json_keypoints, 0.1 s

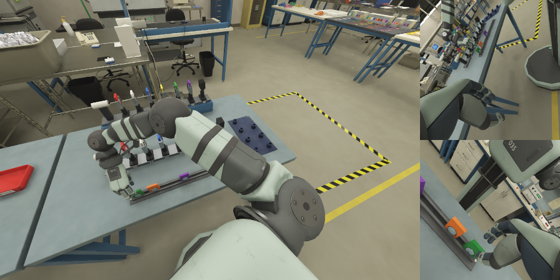R 448 43 85, -1 0 -100, -95 32 1, 26, tips 13 20 104, 20 59 105, 6 59 105, -8 34 55. L 197 482 159, -8 9 -99, -61 79 12, 30, tips 13 -18 104, 17 -60 105, 3 -60 105, -11 -61 103. Base. Head -41 50. Camera 112 -48 602, 48 -42 -77, -66 -75 0
{"right": {"points": [448.6, 43.2, 205.0, 469.6, 35.9, 84.8, 425.7, 50.5, 85.1], "thumb": [12.9, 19.8, 104.3], "index": [19.7, 58.7, 105.5], "middle": [5.8, 58.6, 104.9], "ring": [-8.1, 33.9, 55.0]}, "left": {"points": [207.0, 470.9, 277.9, 182.1, 501.5, 161.9, 212.1, 462.5, 155.8], "thumb": [12.8, -18.0, 104.4], "index": [17.5, -60.2, 105.4], "middle": [2.9, -60.3, 105.5], "ring": [-10.9, -61.1, 102.5]}, "base": [0.0, 0.0, 0.000], "head": [-0.715, 0.880]}

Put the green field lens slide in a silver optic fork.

{"right": {"points": [448.0, 44.0, 201.7, 469.1, 36.6, 81.5, 424.9, 51.3, 81.8], "thumb": [13.0, 19.5, 104.3], "index": [19.5, 58.4, 105.5], "middle": [5.8, 58.7, 104.9]}, "left": {"points": [207.1, 471.3, 277.6, 182.3, 501.9, 161.6, 212.3, 462.9, 155.4], "thumb": [12.1, -17.8, 104.5], "index": [17.4, -60.4, 105.4], "middle": [2.9, -60.5, 105.5], "ring": [-10.9, -60.7, 102.5]}, "base": [-0.1, 0.0, 0.001]}
